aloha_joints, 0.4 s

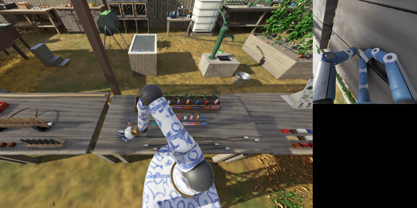R joints -32 59 11 119 142 37 -9, 347 416 13, 10 70 -71, -8 -70 -70, 19, tips 0 -27 147, 12 2 145, -12 1 146. Torso joints 587. Base. Head 0 51. Camera 16 150 826, 63 0 -78, 0 -100 0
[-0.562, 1.034, 0.190, 2.077, 2.477, 0.645, -0.162, 0.13, 0.000, -0.027, 0.147, 0.012, 0.002, 0.145, -0.012, 0.001, 0.146, 0.587, 0.000, 0.000, 0.000, -0.005, 0.893]

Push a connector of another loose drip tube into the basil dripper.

[-0.563, 1.039, 0.190, 2.073, 2.478, 0.644, -0.162, 0.14, 0.000, -0.052, 0.146, -0.005, -0.001, 0.134, 0.006, -0.001, 0.134, 0.587, 0.000, 0.000, 0.000, -0.004, 0.893]
